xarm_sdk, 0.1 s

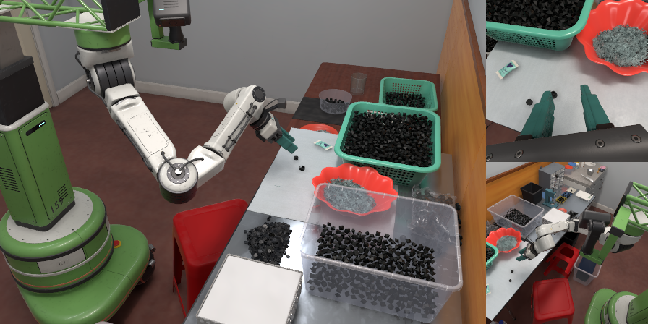R 804 206 854, 66 28 -70, 41 -91 2, 40. Camera 1076 -983 1606, -29 78 -56, 94 33 -2
arm.set_servo_cartesian([804.0, 206.0, 854.1, 178.3, -45.7, 25.4])
arm.set_gripper_position(364)

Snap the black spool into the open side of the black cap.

arm.set_servo_cartesian([810.7, 263.6, 824.4, 179.0, -47.7, 25.4])
